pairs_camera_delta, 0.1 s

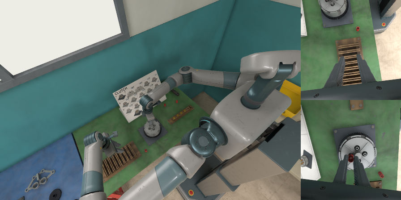R -4 169 1053, 7 60 79, 33 74 -59, 16. L -192 306 875, 30 44 85, 56 63 -53, 34. Base. Camera 1065, -8 -60 -80

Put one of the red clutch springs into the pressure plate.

R: position x=+0 y=+2 z=+3 grip=-16 | L: position x=+0 y=+0 z=+0 | base forward=+0 left=+0 turn_left=+0.0
